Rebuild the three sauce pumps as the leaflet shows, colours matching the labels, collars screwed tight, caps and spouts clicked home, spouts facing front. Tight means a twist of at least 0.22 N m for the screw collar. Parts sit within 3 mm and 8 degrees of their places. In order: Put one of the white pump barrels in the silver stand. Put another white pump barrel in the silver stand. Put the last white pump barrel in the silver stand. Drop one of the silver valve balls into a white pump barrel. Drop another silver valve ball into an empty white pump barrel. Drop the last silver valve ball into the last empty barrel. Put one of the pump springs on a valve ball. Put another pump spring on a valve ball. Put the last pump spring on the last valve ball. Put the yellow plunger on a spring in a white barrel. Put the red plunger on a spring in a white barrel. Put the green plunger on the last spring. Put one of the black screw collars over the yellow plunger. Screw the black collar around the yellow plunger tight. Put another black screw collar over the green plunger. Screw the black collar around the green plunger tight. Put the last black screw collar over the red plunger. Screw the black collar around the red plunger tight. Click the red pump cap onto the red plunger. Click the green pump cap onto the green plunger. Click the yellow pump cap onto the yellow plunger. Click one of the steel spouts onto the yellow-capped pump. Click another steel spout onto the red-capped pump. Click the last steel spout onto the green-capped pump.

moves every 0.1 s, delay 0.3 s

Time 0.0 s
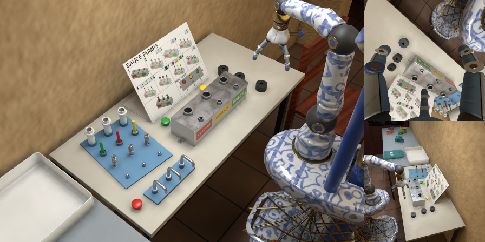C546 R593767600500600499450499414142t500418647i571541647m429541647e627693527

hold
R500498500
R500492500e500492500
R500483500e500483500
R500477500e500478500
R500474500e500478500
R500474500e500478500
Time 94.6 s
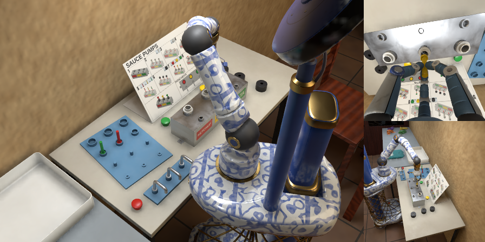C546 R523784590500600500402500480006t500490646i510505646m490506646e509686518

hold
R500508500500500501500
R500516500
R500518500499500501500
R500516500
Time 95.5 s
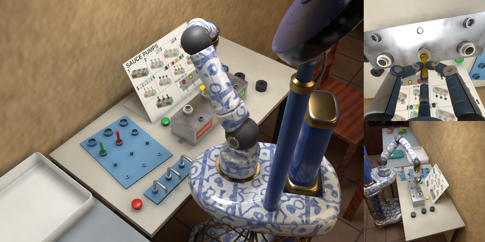C546 R523792590499600499402499479006t500490646i510505646m490506646e508689522

R500511500
hold
hold
R499505500t500510495i486492492m513492492
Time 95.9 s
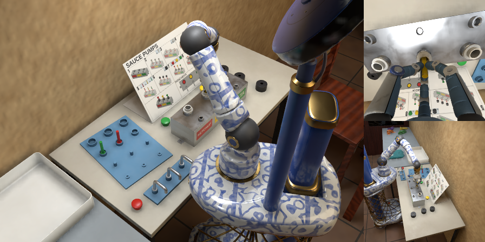C546 R523796590499600499402499480006t500490645i510505646m490506645e508691523

R499502500t500500501i499500500m501500500
R499502500500499500500t500499500i501500500m499500500
Rt500499500i501501500m499501500
R499501500t500499499i501501500m499501500
R500496500t500498499i501501499m498501499
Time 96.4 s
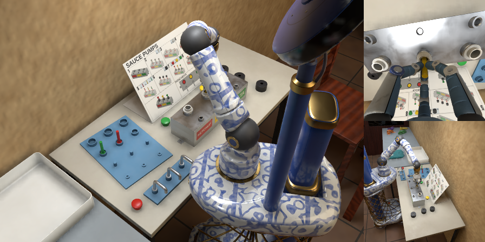C546 R523796590499600499402499480008t500489646i511505646m489506646e508690523

R500485500t500490500i508505500m492505500e499496494
R499473499500501500500t500486500i511507500m489507500
R490467495t500488501m491505501
R480468490
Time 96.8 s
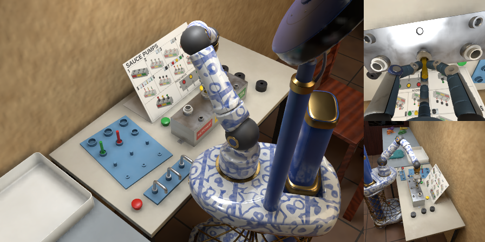C546 R523795590499600499402499479013t500486646i512507646m487507646e508690522

R467478484
R457490479
R452499476e486498476
R451503475e484500477
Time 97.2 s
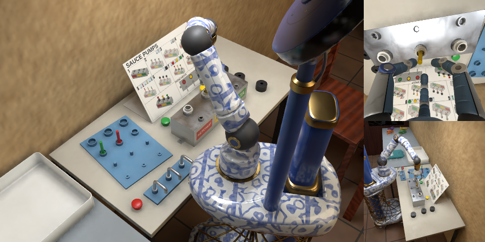C546 R517782587499600500402499480037t500473647i523513646m477513646e508684513

R452506476
R452508476
R451510476500500500500
R452510476
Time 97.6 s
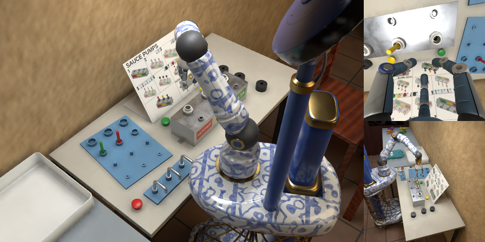C546 R498782577499600500402499480037t500473647i523513646m477513646e503684503

R452512476e481510485
R453513477e480512486
R452514477500499500500e480514487
R453515477e481515488
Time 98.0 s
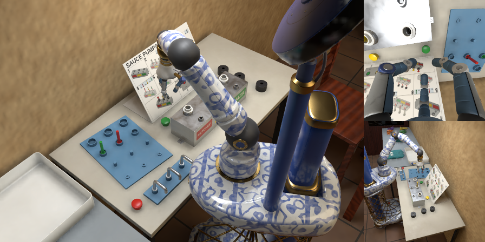C546 R478786567500600500402500480037t500473647i523513646m477513646e496686496

R453517476e480516488
R453518477e480518489
R455519477e480519490
R456520478
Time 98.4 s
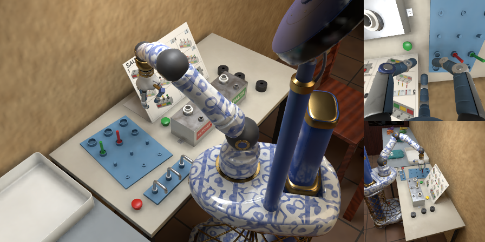C546 R458792557500600500402500479037t500473647i523513646m477513646e487693491

R457522479
R461524481
R472523486
R483519491
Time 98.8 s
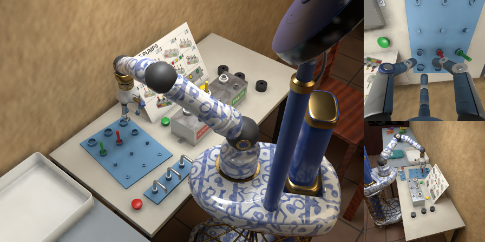C546 R439800547500600500402500479037t500473647i523513646m477513646e479702487

R493511497
hold
hold
hold
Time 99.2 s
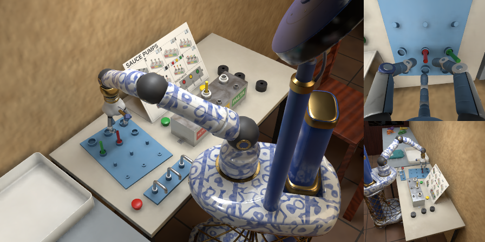C546 R429809542500600500402500479037t500473647i523513646m477513646e474709486

hold
hold
R501506500t500503500i498499500m502499500
R501512500t500505500i496498500m504498500
R501519500t500505500
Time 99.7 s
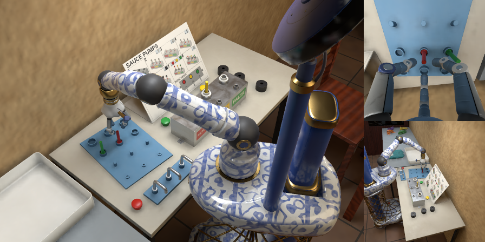C546 R428810542500600500402500479037t500473647i523513646m477513646e475709486

R501521500t500505500i496498500m504498500e493513500
R500518499t500505500i496498500m504498500e494512500
R500513499t500505500i496498500m504498500
R500507500500500500500t500505500i496498500m504498500
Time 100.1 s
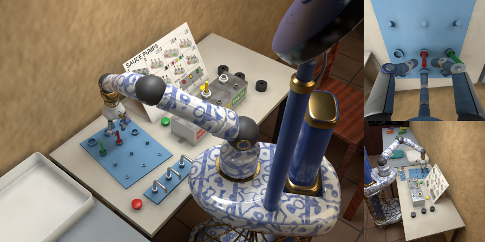C546 R429816542500600500402500479029t500478647i520512646m480511646e473712487

Rt500505500i496498500m504498500
Rt500505500i496497500m504498500
Rt500505500i496497500m504497500
Rt500505500i496497500m504497500
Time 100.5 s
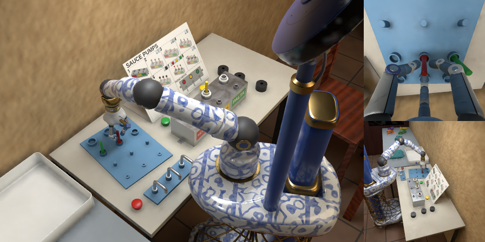C546 R429820542500600500402500479019t500484647i516509646m485509646e472714487

Rt500505500i496498500m504497500
Rt500502499i498499499m502499499
Rt500504497i494497496m506497496
Rt500505496i493496495m507496495
